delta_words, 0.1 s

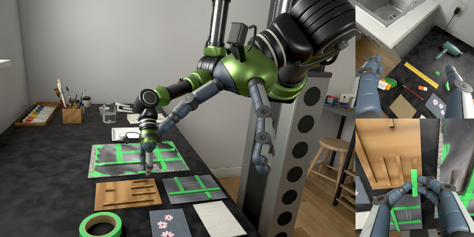R -79 432 775, 0 100 0, -26 0 96, 8, tips 0 -13 145, 12 13 146, -12 11 146. L 48 118 303, -46 71 -54, -76 0 64, 126, tips 0 75 145, 12 -74 147, -12 -74 147. Base. Camera 486, 2 29 96, 100 -6 0

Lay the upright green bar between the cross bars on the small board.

R right 53 up 3 away 2 tipaway 0 close 8t500505498i500496499m500496499 L right 0
